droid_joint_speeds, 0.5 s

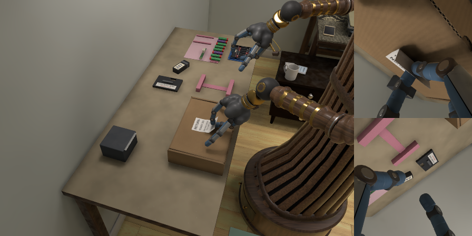R joints -23 -42 4 137 -19 -60 36, 401 -239 1036, 63 -11 -77, 75 -14 64, 40, tips 0 -30 179, 146 0 157, 0 30 179, -146 0 157. L joints 78 39 -137 108 -5 -53 55, 539 95 912, 58 -19 -79, -75 25 -61, 0, tips 0 10 177, 125 1 173, 0 -4 176, -116 0 177. Torso joints 644. Base. Camera 692 925 1776, 0 -71 -71, -100 1 -1

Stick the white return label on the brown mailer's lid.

[0.00, 0.00, 0.00, 0.00, 0.00, 0.00, 0.00, 0.80, 0.000, 0.000, 0.000, 0.000, 0.000, 0.000, 0.000, 0.000, 0.000, 0.000, 0.000, 0.000, -0.39, 0.00, 0.46, -0.07, 0.64, -0.40, -0.31, 0.98, 0.000, 0.035, 0.014, 0.004, 0.000, -0.002, 0.000, -0.052, 0.028, -0.004, 0.000, -0.002, 0.000, 0.000, 0.000, 0.000]
